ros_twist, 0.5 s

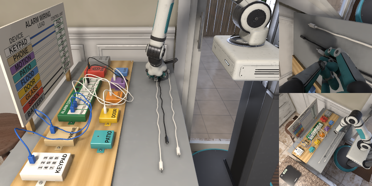R 421 -170 856, -5 -62 -78, 63 59 -50, 19, tips 0 32 87, 13 -7 146, -5 -9 126, -5 8 146, 18 5 103. Base. Camera 459 944 1377, 4 -87 -49, -100 -4 -1

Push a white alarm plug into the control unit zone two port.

twist: {linear: {x: 0.002, y: 0.002, z: 0.005}, angular: {x: 0.00, y: 0.00, z: 0.00}}
gripper: {position: 0.028}
thumb: {thumb_x: 0.000, thumb_y: 0.000, thumb_z: 0.000}
index: {index_x: 0.000, index_y: 0.000, index_z: 0.000}
middle: {middle_x: 0.000, middle_y: 0.000, middle_z: 0.000}
ring: {ring_x: -0.015, ring_y: 0.012, ring_z: 0.001}
little: {little_x: 0.000, little_y: 0.000, little_z: 0.000}
cmd_vel: {linear: {x: 0.000, y: 0.000}, angular: {z: 0.000}}
